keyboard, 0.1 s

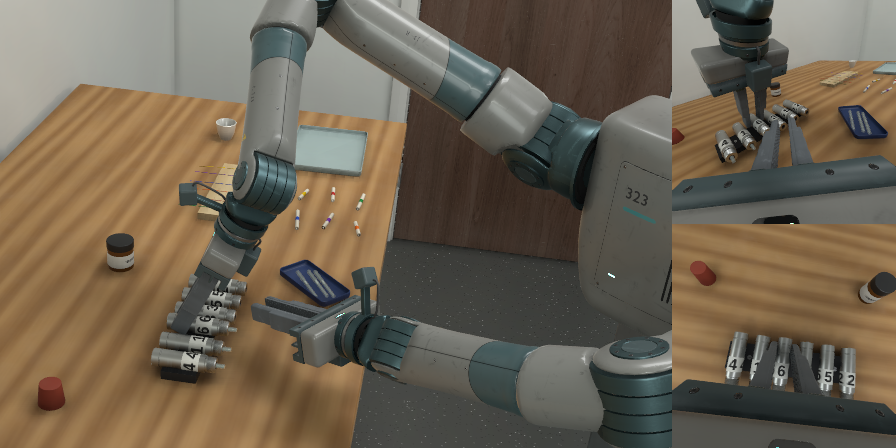R -158 839 1202, -42 91 5, 13 0 99, 24. L -39 811 1195, -70 26 67, 69 0 72, 16. Camera 876, 4 48 87, 100 -8 0

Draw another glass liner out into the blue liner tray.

R> d2 r7 w5 e3 x24 L> w1
